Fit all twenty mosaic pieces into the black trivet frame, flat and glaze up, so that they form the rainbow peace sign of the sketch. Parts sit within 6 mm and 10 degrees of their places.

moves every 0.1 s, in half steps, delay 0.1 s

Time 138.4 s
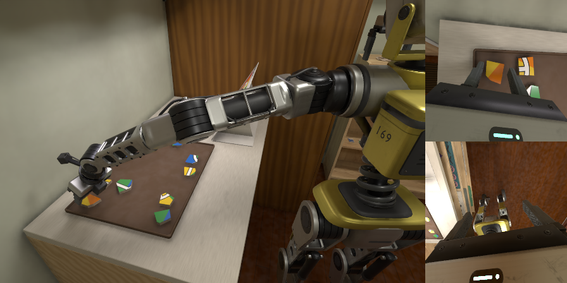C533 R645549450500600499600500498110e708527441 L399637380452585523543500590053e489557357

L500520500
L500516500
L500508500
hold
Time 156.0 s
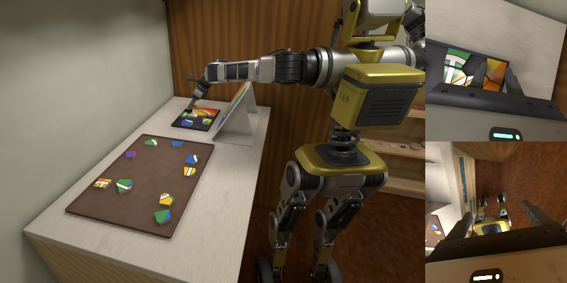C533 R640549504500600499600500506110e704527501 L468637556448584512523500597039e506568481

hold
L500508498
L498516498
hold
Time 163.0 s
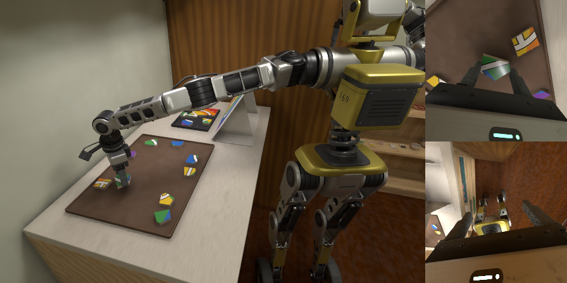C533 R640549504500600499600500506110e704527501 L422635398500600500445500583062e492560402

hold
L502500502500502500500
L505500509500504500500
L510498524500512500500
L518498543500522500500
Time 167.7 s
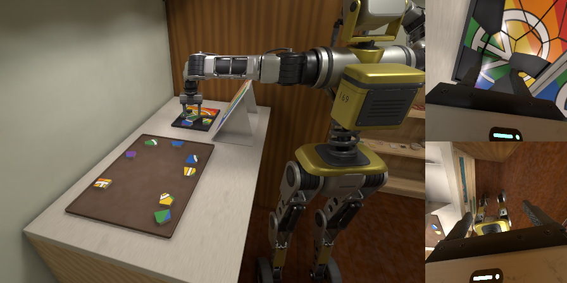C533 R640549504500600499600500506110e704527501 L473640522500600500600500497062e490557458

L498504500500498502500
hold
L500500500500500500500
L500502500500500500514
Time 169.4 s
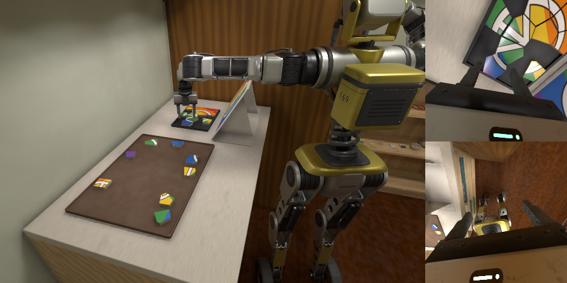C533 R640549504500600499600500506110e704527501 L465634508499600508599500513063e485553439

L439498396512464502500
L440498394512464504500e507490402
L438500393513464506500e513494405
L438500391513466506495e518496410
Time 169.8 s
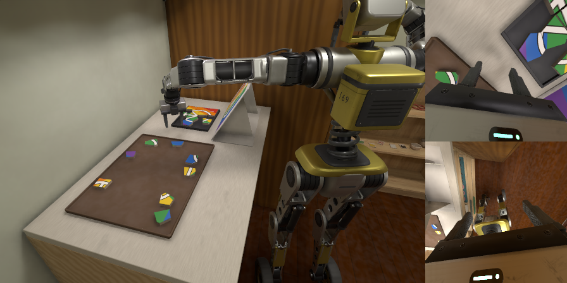C533 R640549504500600499600500506110e704527501 L451633484492598517592501540060e486551417

L438498391513466506500e521496418
L438498393513464508500e525496429
L436500393513464510500e526496437
L436500391511464510497e527500443
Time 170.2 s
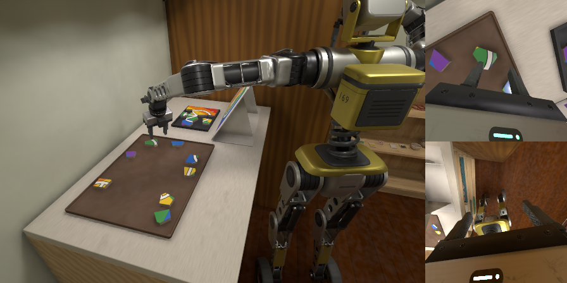C533 R640549504500600499600500506110e704527501 L436633460481595523577500564055e492550400

L436498391511464510500e524506451
L436498391510466512500e526512460
L436500391508466511500e521516467
L436500389506464511500e518514476
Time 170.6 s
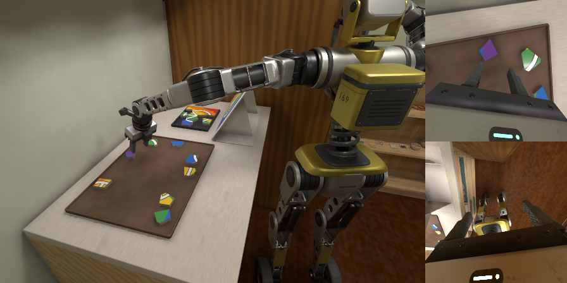C533 R640549504500600499600500506110e704527501 L422633436467592523557500582052e497553391

L436498389504464511500e515516484
L438498393504464511500e505522495
L443500400504468511500e502528500
L449500411502472510500
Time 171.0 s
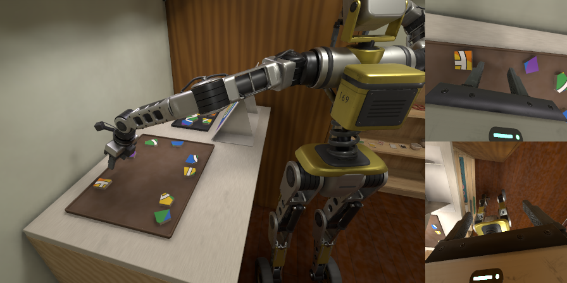C533 R640549504500600499600500506110e704527501 L408633412455588517534499594052e499558389

L460504431501476508500
L473508451501484506500
L484508473499492506500
L492508489499496504500
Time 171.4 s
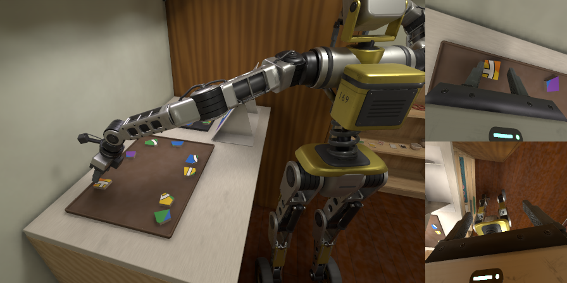C533 R640549504500600499600500506110e704527501 L402634400449585511521500598052e498562391

L496504497
L498502500
hold
hold
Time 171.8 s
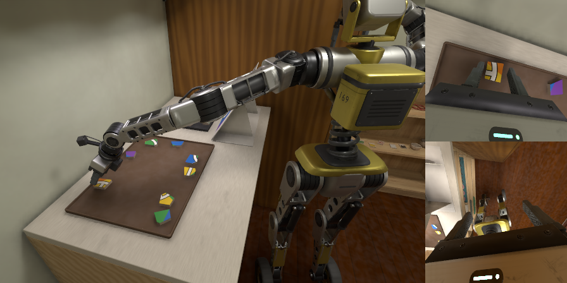C533 R640549504500600499600500506110e704527501 L401635400448585511520500598052e498563392

hold
L500506500
L500516500500498500500
L500522500
L500524500
L500518500
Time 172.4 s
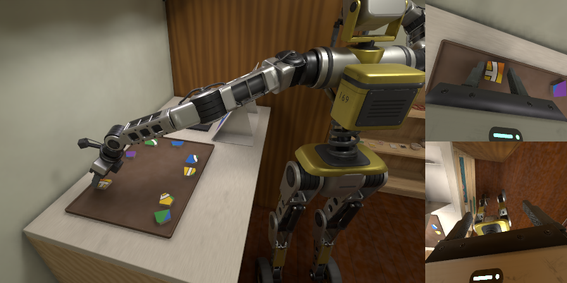C533 R640549504500600499600500506110e704527501 L401638400448585511520500598052e497566394

L500510500
hold
hold
L502500500500500500479
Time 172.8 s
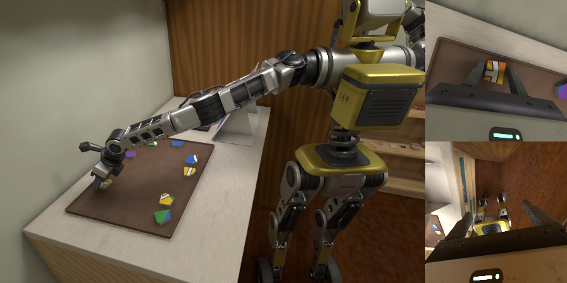C533 R640549504500600499600500506110e704527501 L401640400448585510520500598052e497567394

hold
hold
hold
hold
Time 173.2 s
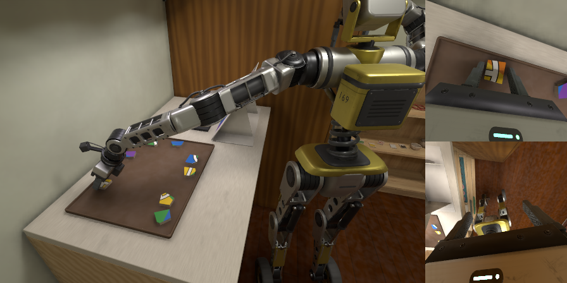C533 R640549504500600499600500506110e704527501 L401640400448585510520500598052e497567394

hold
L500498500
L500490500
L500482500
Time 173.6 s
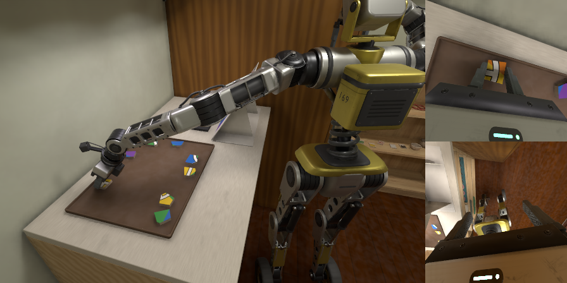C533 R640549504500600499600500506110e704527501 L401640400448585510520500598039e497566393

L500474500
L500472500
L500482500
hold
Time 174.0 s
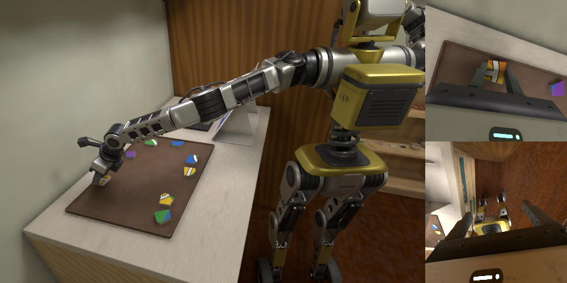C533 R640549504500600499600500506110e704527501 L401635400448585510520500598039e498562392

hold
hold
L501498504
L507498509500504500500
L517498521500510500500
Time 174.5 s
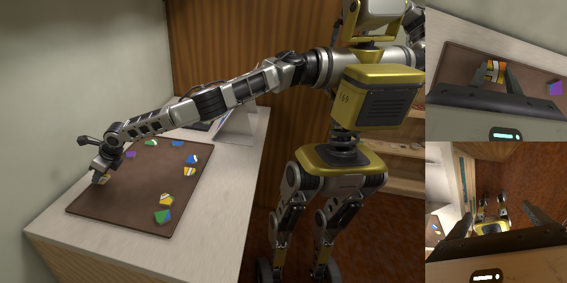C533 R640549504500600499600500506110e704527501 L402634401448585511520500598039e498562391

L528498539500514500500
L545498562500522500500
L560498582500530500500e521476469
L570498596500536500500
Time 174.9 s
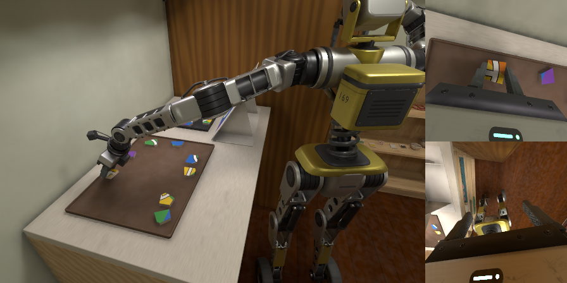C533 R640549504500600499600500506110e704527501 L410634411450585518533500594039e502556385

L575498607500540498500
L580498611500542498500
L580498611502542500500e503484496
L582498610502542500500e498492502
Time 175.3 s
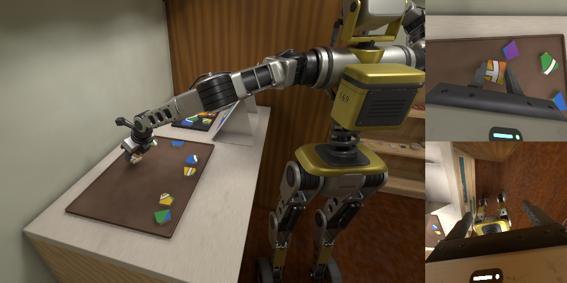C533 R640549505500600499600500506110e704527501 L427634435457585532560501580039e503551383

L582498610500542498500e490490515
L580498611500542498500e483494522
L580498611500542500500e480500525
L580498610500540500500e474504535
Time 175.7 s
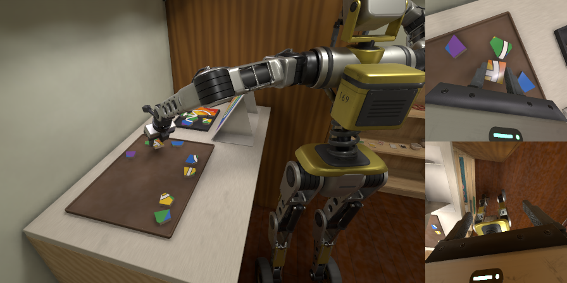C533 R640549505500600499600500506110e704527501 L445633459470585544582500557039e499549387

L581498608500540498500e471504542
L580500610500542498500e468506550
L582500610500542500500e467508560
L583500608500540500500e467508568
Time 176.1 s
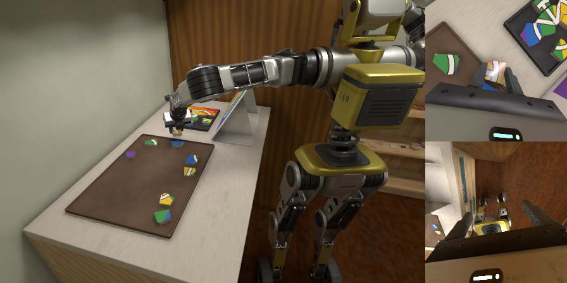C533 R640549504500600499600500506110e704527501 L463633483485585551596500528039e492551399

L581500608502540500500e468508576
L581500608502540500500e471508585
L579498605500540500500
L572498596500538500500
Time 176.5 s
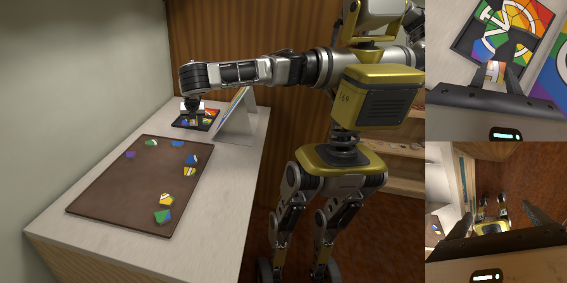C533 R640549504500600499600500506110e704527501 L481633507501585553600500497039e486552418

L564502585500532500500
L550506566500524498500
L535510548500518500500
L520510527502510500500
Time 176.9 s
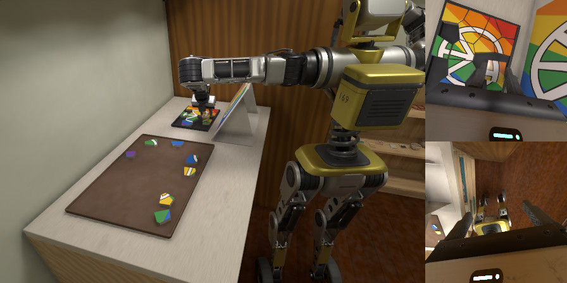C533 R640549505500600499600500506110e704527501 L495634524514585551597500475039e485553434

L508508511500504500500
L502506502500502500500
hold
hold
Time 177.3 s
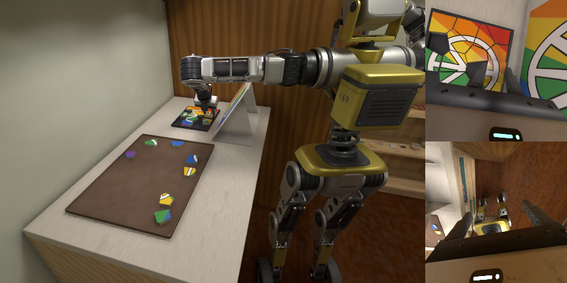C533 R640549504500600499600500506110e704527501 L496636527515585551596500471039e485554436

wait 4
L502504500
L502510500
L502510500
L500506500
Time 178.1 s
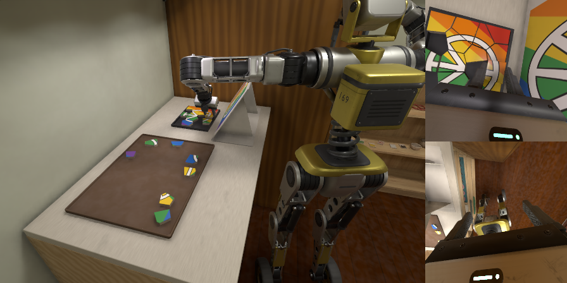C533 R640549504500600499600500506110e704527501 L497637527515585551596500471039e485554437

hold
hold
hold
L500508498
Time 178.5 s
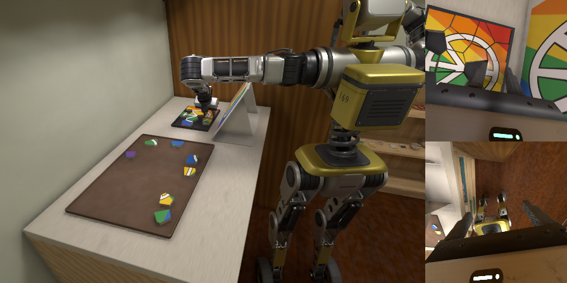C533 R640549504500600499600500506110e704527501 L497638527515585551596500471039e485554437

L499514496
L498512498
hold
hold
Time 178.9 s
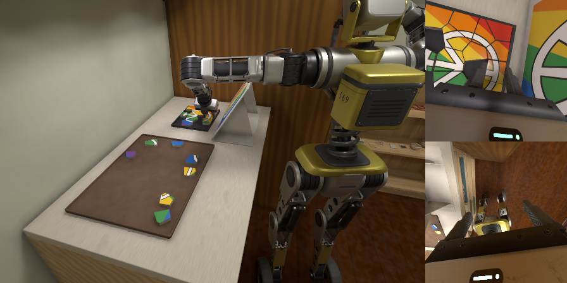C533 R640549504500600499600500506110e704527501 L497639527515585551596500471039e485554438

L500502500500500500514
L500502500500500500507
hold
hold
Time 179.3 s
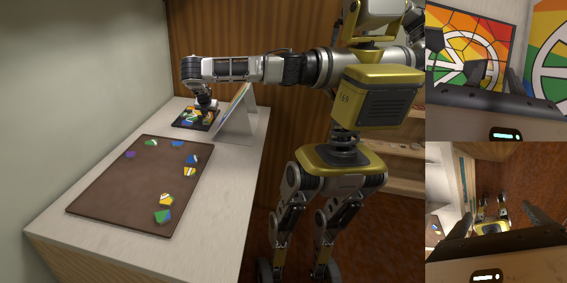C533 R640549504500600499600500506110e704527501 L497639527516585551596500471046e485554438

hold
hold
L500494500496500501500
L498486502491500503492
L495478505487500504500
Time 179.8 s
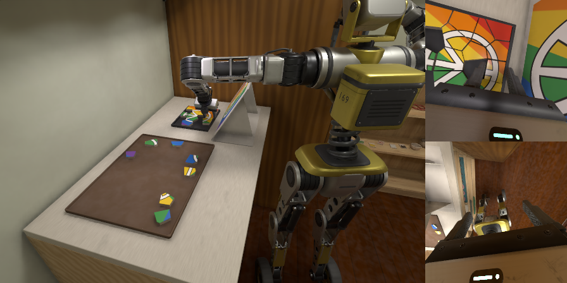C533 R640549504500600499600500506110e704527501 L497638527515586548596500471046e485554438

L493474507483500505479
L488480512479500507500
L483490518474500508466
L478496523470500510500e511494571
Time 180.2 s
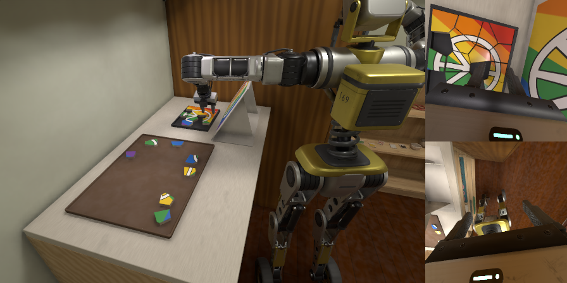C533 R640549504500600499600500506110e704527501 L494634529510594534596500471019e486553445

L476500525470500510487e517488575
L476502525472500508500e523496576
L477502521472500508500
L481502515476500509500
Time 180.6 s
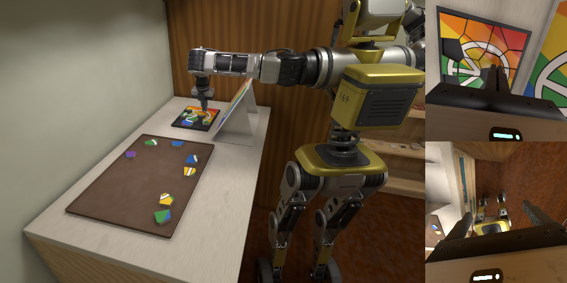C533 R640549504500600499600500506110e704527501 L489634534504599512596500471002e491552461

L488502510481500507500
L493502505485500504500
L495500503490500502500
hold
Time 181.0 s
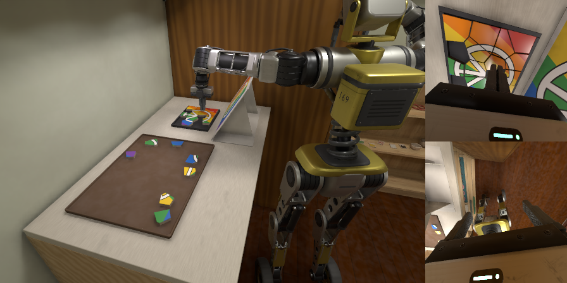C533 R640549504500600499600500506110e704527501 L487634536501600500596499471002e495553469

L500500500
hold
hold
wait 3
L500508500
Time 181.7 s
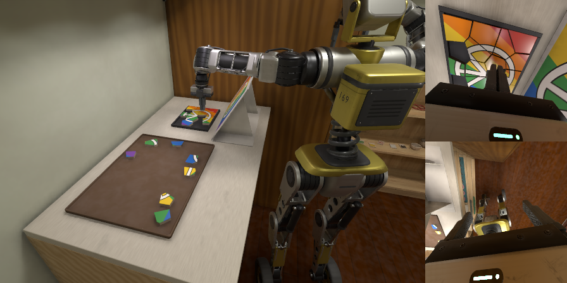C533 R640549504500600499600500506110e704527501 L487634536500600500596500471002e495553470

L498518500
L498524500
L500524500
L500518500
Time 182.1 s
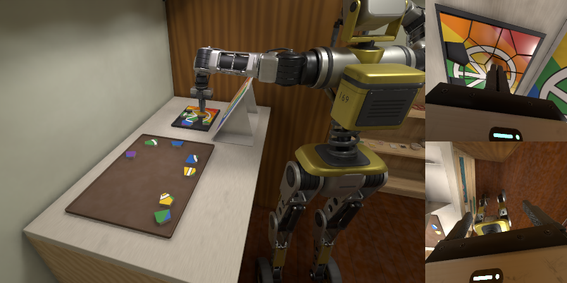C533 R640549504500600499600500506110e704527501 L487638536501600500596499471002e496555471

L498510500
L500504500
L500504500500500502500
hold
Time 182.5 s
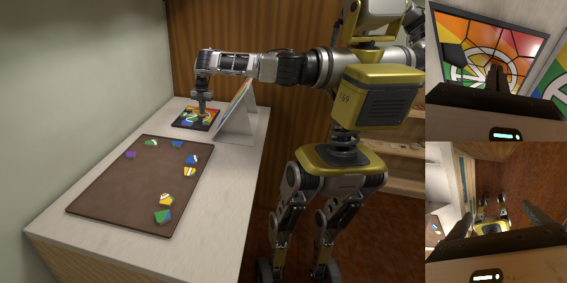C533 R640549504500600499600500506110e704527501 L486640536500600500596500471002e496555471

L500504502500502500500
hold
L500504502
hold
